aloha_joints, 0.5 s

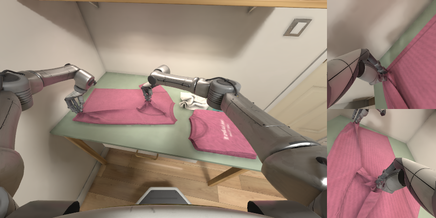R joints 74 16 -73 63 84 -50 2, 720 109 823, -17 -1 -99, 52 85 -9, 0, tips 18 45 134, 26 55 136, 5 53 135, -11 51 132. L joints 72 56 -94 46 -108 92 -90, 622 555 815, -41 0 -91, 1 -100 0, 0, tips 17 -41 135, 26 -54 136, 9 -55 136, -11 -51 132. Torso joints 691. Base. Head 0 49. Camera 136 3 1387, 65 0 -76, 0 -100 0
[1.255, 0.985, -1.635, 0.810, -1.885, 1.612, -1.574, 0.00, 0.017, -0.041, 0.135, 0.026, -0.054, 0.136, 0.009, -0.055, 0.136, -0.011, -0.051, 0.132, 1.298, 0.283, -1.277, 1.102, 1.459, -0.880, 0.029, 0.00, 0.018, 0.045, 0.134, 0.026, 0.055, 0.136, 0.005, 0.053, 0.135, -0.011, 0.051, 0.132, 0.691, 0.000, 0.000, 0.000, 0.000, 0.851]

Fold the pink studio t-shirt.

[1.269, 1.069, -1.638, 0.959, -1.884, 1.623, -1.506, 0.00, 0.022, -0.080, 0.116, 0.019, -0.034, 0.126, 0.006, -0.042, 0.129, -0.011, -0.051, 0.132, 1.310, 0.368, -1.287, 1.304, 1.417, -0.911, 0.185, 0.00, 0.022, 0.079, 0.116, 0.019, 0.033, 0.125, 0.006, 0.044, 0.129, -0.011, 0.051, 0.132, 0.691, 0.000, 0.000, 0.000, -0.003, 0.851]
